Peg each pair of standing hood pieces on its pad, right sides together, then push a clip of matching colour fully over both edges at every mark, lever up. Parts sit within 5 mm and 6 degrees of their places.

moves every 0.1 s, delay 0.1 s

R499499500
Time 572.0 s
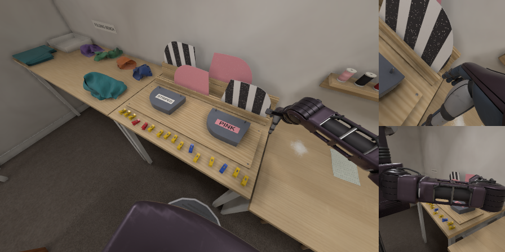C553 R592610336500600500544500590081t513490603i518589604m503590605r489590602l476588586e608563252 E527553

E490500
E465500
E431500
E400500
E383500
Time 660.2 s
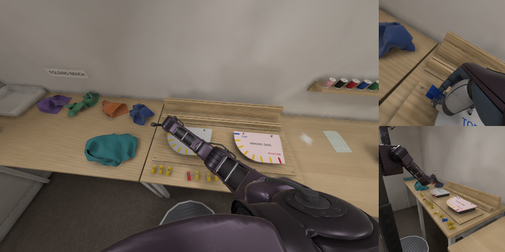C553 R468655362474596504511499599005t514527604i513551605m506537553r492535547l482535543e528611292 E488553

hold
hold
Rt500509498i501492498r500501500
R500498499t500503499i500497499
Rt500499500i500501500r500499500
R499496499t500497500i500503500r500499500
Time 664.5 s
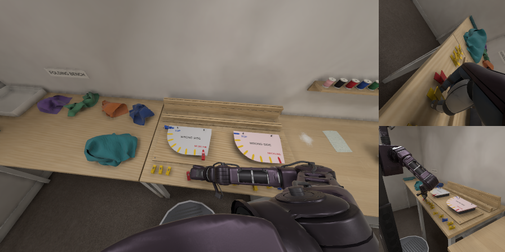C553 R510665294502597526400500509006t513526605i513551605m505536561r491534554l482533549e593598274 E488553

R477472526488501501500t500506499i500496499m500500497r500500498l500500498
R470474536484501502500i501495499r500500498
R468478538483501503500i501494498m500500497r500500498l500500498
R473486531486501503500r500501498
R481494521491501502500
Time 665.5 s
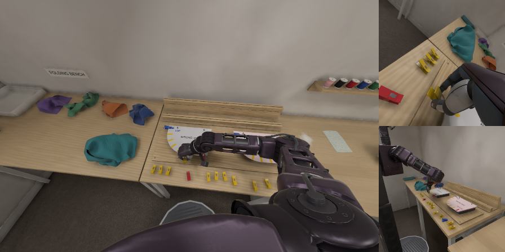C553 R495653311499600500401499511006t513526605i513551605m505537557r491535550l482534545e581594294 E488553

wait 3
R499500500
hold
hold
R499500499
hold
R499500502
R500500509499500500500
R500500513
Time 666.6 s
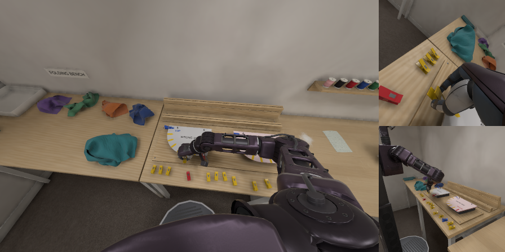C553 R495653313499600500401499511006t513526605i513551605m505537557r491535550l482534545e580593294 E488553

R500499511
R500499506
R500500502
R500503500
R500505500
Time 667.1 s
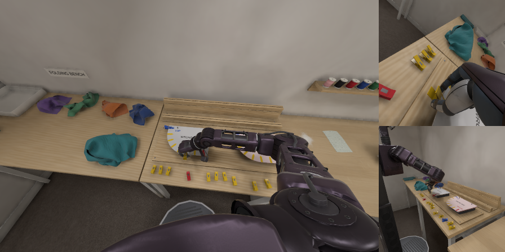C553 R495653316499600499401499511006t513526604i513551605m505537557r491535550l482534545e580593296 E488553

R500506501
R500503504
R500501505t501508498i501493498m500501499r500501499
Rt501506499i501495499
hold
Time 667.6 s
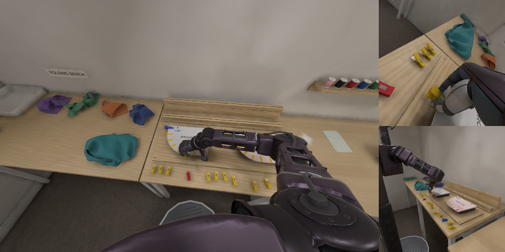C553 R496654317499600499401499511006t514526604i513552606m505537556r491535549l482534545e579593296 E488553

hold
Rt500505498r500500501
Rt500504499i500496499
R499499500t500501500i500499500r500499500
Rt500499500i500501500r500500499
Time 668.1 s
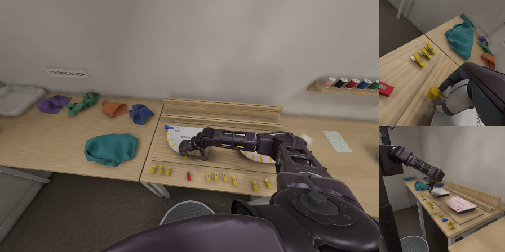C553 R496654317499600499401499511007t514525605i513552606m505538556r491535550l482534545e579593296 E488553

R499498500t500497500i500503500
R499497499t500495500i500505500
R499491497t500491500i500510500m500500502r500500502l500500501
R501484494501500499500t499493500i499508500
R514480486503500499500t499496500m500498504l501498503
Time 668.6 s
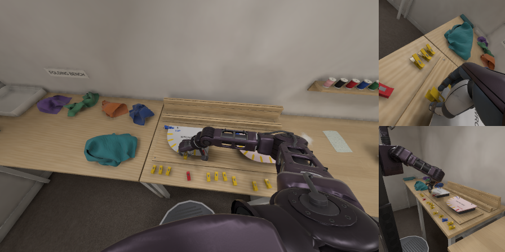C553 R496651316499600499401499511020t513517605i513561606m505537557r492535551l481534546e580592296 E488553

R531481478505501499500m500499504r500500502
R547488470507501499500m500500504l501499503
R555494466509501498500i500499500m500500502r500500502l500500502
R558500464510501498500m500500502
R556505465511502498500m500500501r500500501l500500501
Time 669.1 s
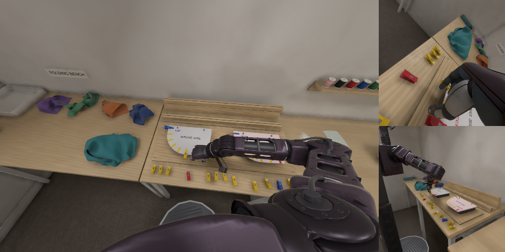C553 R517646304501599512401500513021t513516605i513562606m505536562r492535553l482533549e600581281 E488553

R549519470510502498500r500500501
R539533475509501498500
R526535483506500498500r500499501
R515527490504500499500
R506515496
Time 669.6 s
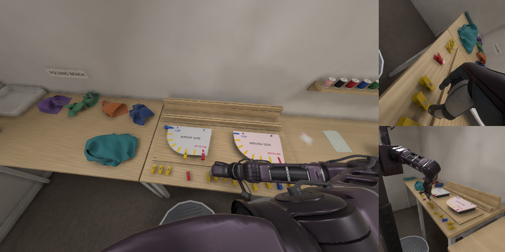C553 R534658294504597525401500515021t513516605i513562606m505536562r492534555l482533550e608577267 E488553

hold
hold
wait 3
R498500501
R498499502
hold
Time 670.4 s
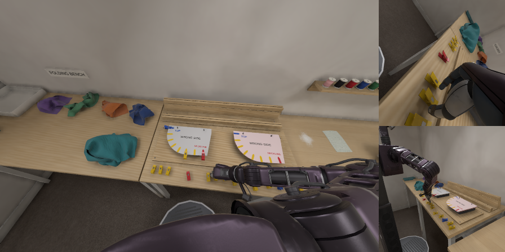C553 R535660293504597525401500515021t513516605i513562606m505536562r492534555l482533550e608578267 E488553

hold
hold
R500509499500502499500t500506500i500493500
R501516499501503499500
R500519499501503500500t500506500i500492500
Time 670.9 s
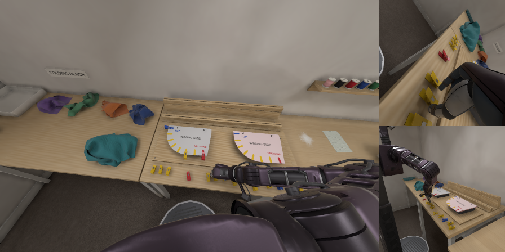C553 R535662294505597525401501517014t513520605i513557606m505536562r492534555l482533550e608580266 E488553

R499515500t500505500i501492500
R498510500t500505500i501492500
Rt500505499i501492499
R499502500t500503499i500495499
R499502500t501508498i501492497m500500499l500500499
Rt501513496i502488495m500500497r500500498l501500498
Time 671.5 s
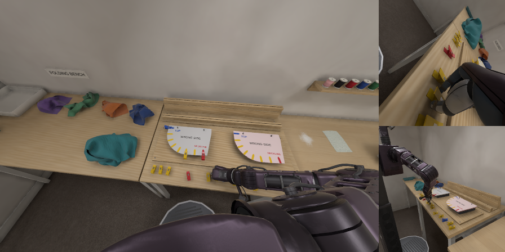C553 R535666294504596526402500518007t513524605i513550606m505536562r492534555l482533550e607583265 E488553

R500500500t501514496i502487495
R500494500t501514496m500500497r500500498l501500498
R497485501499500499500i502486495m500500497r500500498l501500498
R483478508496499500500t501509498i502490497r500500498
R468476516493498501500t501506499i501493498m500500497r500500498l500500498
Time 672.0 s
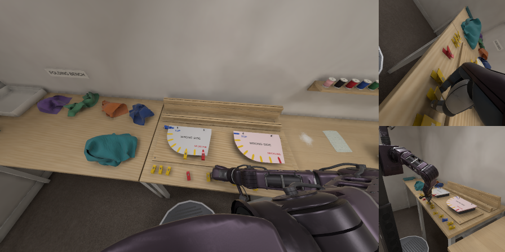C553 R534663294505597525402500518006t513525604i513549606m505537558r492534552l483533547e607581267 E488553

R453478522489496502500r500500498e479507541
R446481524487495503500t501507498r500501498l500501499
R447484525486495503500t501508498
R453488525487496502500l500501500
R470493523490497501500
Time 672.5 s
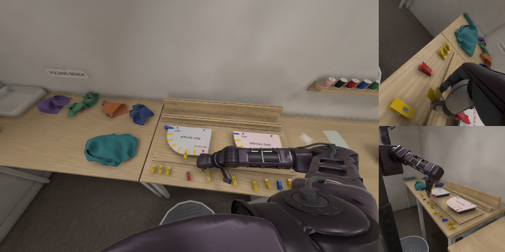C553 R512654304501600507401500512007t513524605i513549606m505537556r492535550l482534545e593586287 E488553

R485498520494498501500
R496500513
hold
hold
hold
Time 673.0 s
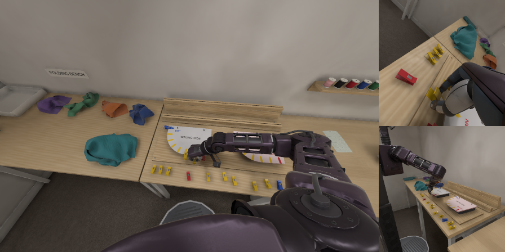C553 R507653310499600499400499509007t513524605i513549606m505537556r492535550l482534545e589586292 E488553

hold
hold
R500500499
R500500498
R500500498
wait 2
R498500506
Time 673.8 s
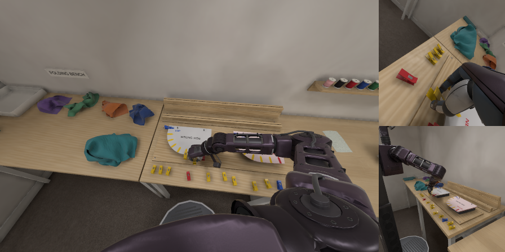C553 R507653310499600500400499509007t513524605i513549606m505537556r492535550l482534545e589586292 E488553

R498499513499500500500
R498498514
R499498510
R499500504
R499502501
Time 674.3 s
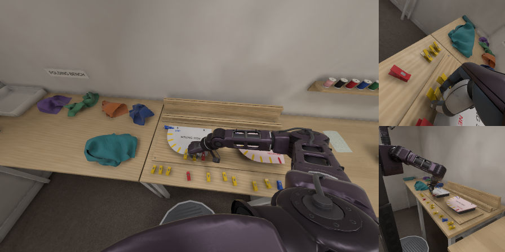C553 R507653315499600499400499509007t513524605i513549606m505537556r492535550l482534545e588585294 E488553

R499504500
R500506500
R500504503
R500502505t499509498i501492498
Rt499507498i501493498
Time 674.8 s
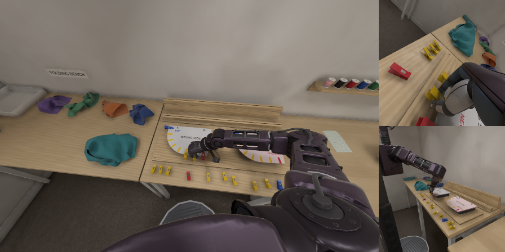C553 R507655316499600499400499509006t514524605i513550606m505537556r492535550l482534545e587585294 E488553

R499500502
hold
hold
hold
Rt500504499i500497499
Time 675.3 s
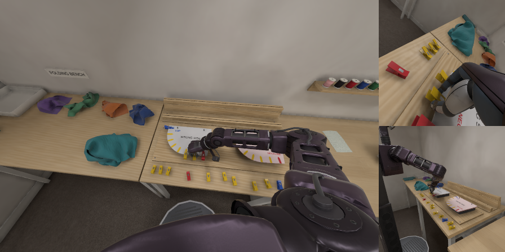C553 R507655316499600499400499509007t513524604i513549606m505537556r492535550l482534545e587585295 E488553

R499499499t500501500i500500501
Rt500498500i500502500
R499497499t500496500i500504499
R499491497t500490499i499513498m500500502r500500501l500500501
R501484493t500491500i499513499m500500504r500499502l500499502
